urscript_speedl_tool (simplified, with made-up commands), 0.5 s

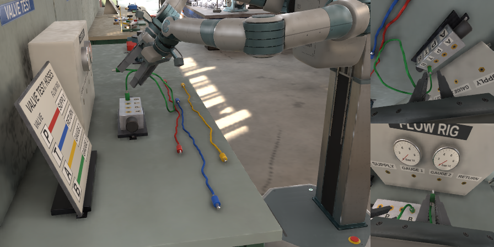R -249 351 1438, -70 70 -11, -15 0 99, 15. L -179 379 1332, -56 76 33, -55 -4 -84, 28. Base. Camera 526, -1 38 93, 100 2 0

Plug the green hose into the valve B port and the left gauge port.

right: speedl(in_tool([0.016, -0.125, 0.046, 0.00, 0.00, 0.00]), a=5)
right: rq_move(255)
left: speedl(in_tool([0.143, 0.109, -0.133, 0.01, 0.55, 0.37]), a=5)
left: rq_move(198)
set_base([0.000, 0.000, 0.000])
